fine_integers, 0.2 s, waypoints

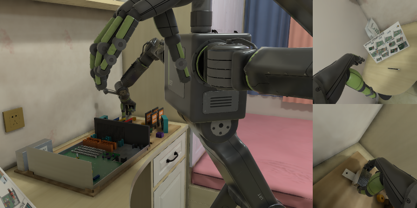R 159 -759 54, 2 0 -100, -48 -88 -1, 50, tips 15 14 124, 23 78 125, 6 79 125, -10 40 63, -21 39 57. L 283 427 474, 0 -1 -100, -100 0 0, 96, tips 15 12 123, 21 -106 124, 4 -106 125, -13 -107 122, -28 -104 102. Base. Camera 356 795 531, -23 -94 -25, -97 24 -1
15869,-75943,5403,-30436,7747,-290,5004,1478,1355,12442,2339,7847,12532,573,7872,12483,-971,4014,6299,-2099,3905,5692,28269,42719,47443,22180,-22131,198,9600,1507,1199,12309,2108,-10566,12423,399,-10620,12530,-1253,-10690,12154,-2813,-10437,10222,0,0,0

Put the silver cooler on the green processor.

16009,-75666,7453,-30430,7887,-98,3531,1861,5033,11427,2174,5874,12134,532,6020,11983,-968,4017,5894,-2082,3981,5343,28253,42731,47442,22213,-22203,-12,9600,1507,1199,12309,2108,-10565,12424,399,-10619,12530,-1253,-10690,12154,-2813,-10437,10222,34,30,1
